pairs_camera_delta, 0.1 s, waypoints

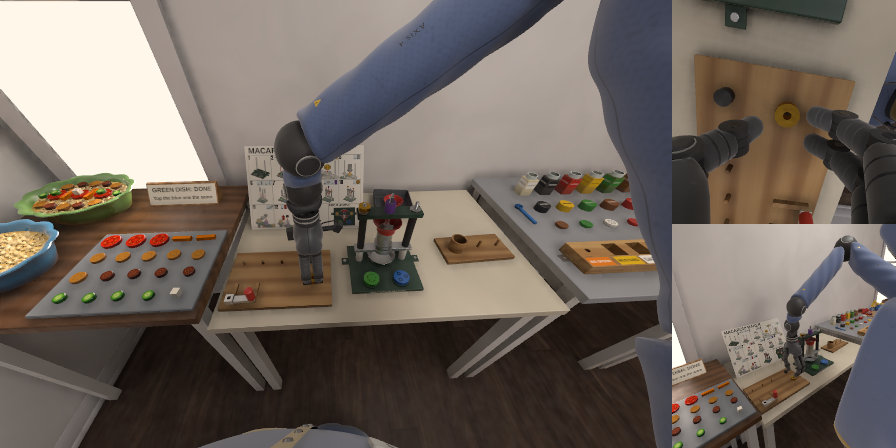R -68 122 631, 0 74 67, 15 67 -73, 41, tips 0 -32 177, 15 31 178, -15 32 178. Head 8 42. Camera 588, 0 -74 -67

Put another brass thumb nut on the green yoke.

position x=-1 y=+12 z=+10 rotation rx=+0.0 ry=+0.5 rz=+0.2 grip=-1 thumb thumb_x=+0 thumb_y=+1 thumb_z=-1 index index_x=+0 index_y=-1 index_z=+0 middle middle_x=+0 middle_y=-1 middle_z=+0 | head pan=-0.9 tilt=-0.1
